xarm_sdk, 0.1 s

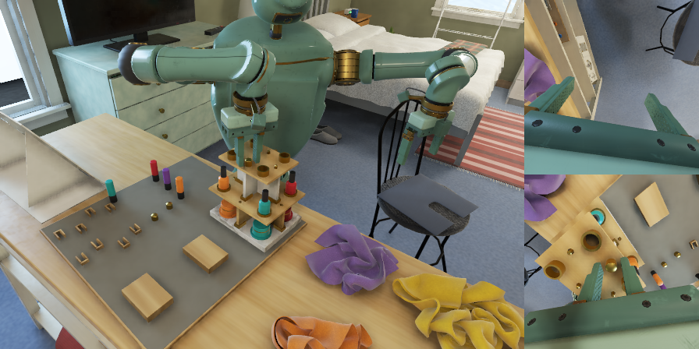R 548 -107 216, 0 0 -100, 34 -94 0, 29. L 477 344 174, 0 0 -100, -38 92 0, 110. Camera 1190 -162 634, -81 11 -58, 10 99 5
right.set_servo_cartesian([547.7, -106.6, 215.7, 179.7, 0.0, 19.6])
right.set_gripper_position(223)
left.set_servo_cartesian([477.2, 344.2, 174.0, 180.0, -0.1, -157.4])
left.set_gripper_position(850)

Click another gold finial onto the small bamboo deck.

right.set_servo_cartesian([547.4, -106.7, 226.1, 179.8, 0.0, 19.6])
left.set_servo_cartesian([477.2, 344.2, 173.9, 180.0, -0.1, -157.3])
